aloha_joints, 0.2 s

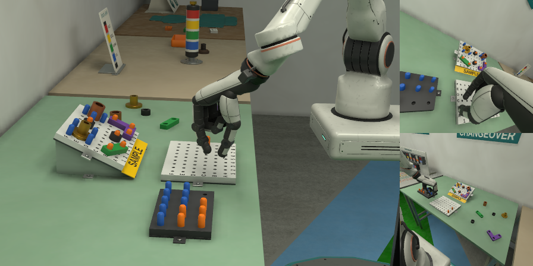R joints -54 24 102 -63 73 92, 498 370 95, -1 -2 -100, 82 -57 0, 6, tips 21 47 176, 22 87 178, 9 61 106, -14 57 94, -30 55 84. Torso joints 470. Camera 595 1799 591, -4 -95 -31, -100 3 3
[-0.936, 0.420, 1.780, -1.108, 1.268, 1.599, 0.04, 0.021, 0.047, 0.176, 0.022, 0.087, 0.178, 0.009, 0.061, 0.106, -0.014, 0.057, 0.094, -0.030, 0.055, 0.084, 0.470]

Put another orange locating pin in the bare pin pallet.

[-0.976, 0.538, 1.595, -1.100, 1.342, 1.553, 0.04, 0.021, 0.046, 0.176, 0.022, 0.086, 0.178, 0.009, 0.061, 0.106, -0.014, 0.057, 0.093, -0.030, 0.055, 0.084, 0.470]
